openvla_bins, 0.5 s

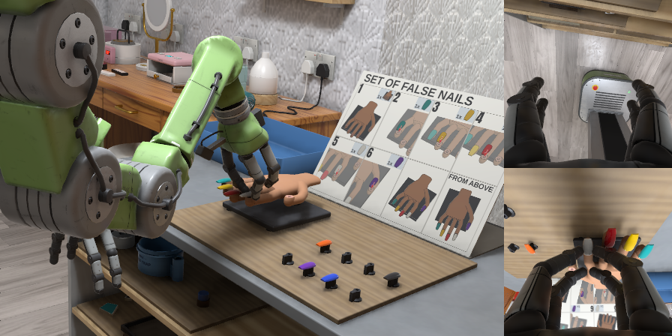R 10 32 1243, 27 81 53, -64 -26 72, 11, tips 19 -13 147, 18 14 147, -18 9 145, -18 -9 145. L -306 184 1245, -7 96 29, 72 25 -65, 126, tips 18 74 147, 18 -74 147, -18 -74 147, -18 74 147. Base. Camera 1246, 7 -95 -29

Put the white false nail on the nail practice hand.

127 130 129 128 128 128 0 128 128 128 128 128 128 128 128 128 128 128 128 128 128 128 128 128 128 255 128 128 128 128 128 128 128 128 128 128 128 128 128 128 128
